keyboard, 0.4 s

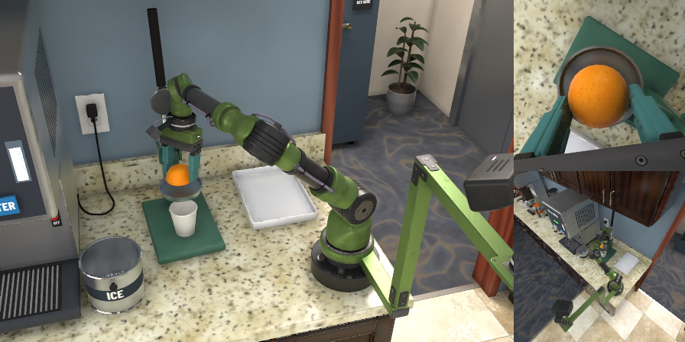R -190 826 1192, -7 99 -12, -87 0 50, 66. Camera 1040, 0 57 82, 100 0 0

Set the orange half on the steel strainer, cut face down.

> f25 s3 x4
